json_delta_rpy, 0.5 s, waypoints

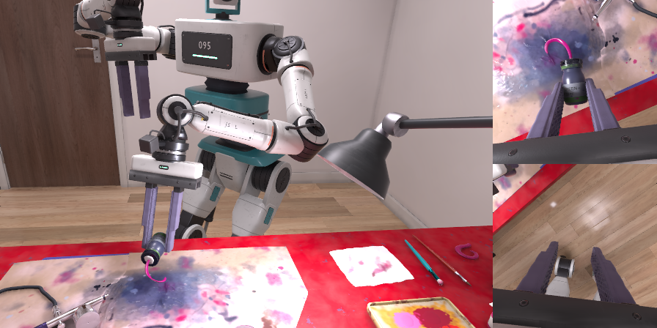R 444 55 251, 4 11 -99, 1 -99 -11, 52. L 580 281 54, 31 11 -94, 50 -86 6, 33. Camera 931 732 454, -75 -54 -38, -60 80 5

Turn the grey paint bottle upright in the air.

{"right": {"position": {"x": 16.3, "y": 119.0, "z": -64.3}, "rotation": {"roll": 28.3, "pitch": -11.5, "yaw": -1.3}}, "left": {"position": {"x": -35.7, "y": 1.3, "z": 54.3}, "rotation": {"roll": -24.8, "pitch": 8.9, "yaw": 23.9}, "grip": 0.19}}
